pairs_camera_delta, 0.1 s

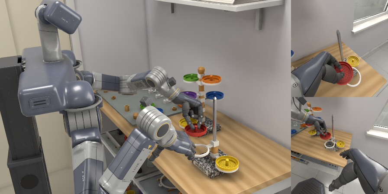R 75 177 1047, -21 67 71, 91 -14 40, 96, tips 15 -12 123, 21 106 124, 4 106 125, -13 107 122, -28 104 102. L 190 109 1284, 17 98 -10, -97 15 -20, 1, tips 15 -34 124, 16 -56 125, 7 -45 63, -10 -43 56, -22 -42 51. Base. Camera 1631, -7 -93 -37

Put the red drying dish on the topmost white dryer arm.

R: position x=+0 y=+0 z=+0 thumb thumb_x=+0 thumb_y=+0 thumb_z=+0 | L: position x=+4 y=+27 z=-26 rotation rx=+0.0 ry=+0.0 rz=-0.1 grip=-1 thumb thumb_x=+2 thumb_y=-14 thumb_z=-4 index index_x=+2 index_y=+13 index_z=-5 middle middle_x=+0 middle_y=+0 middle_z=+0 ring ring_x=+0 ring_y=+1 ring_z=+0 little little_x=+0 little_y=+0 little_z=+0 | base forward=+0 left=+0 turn_left=+0.0
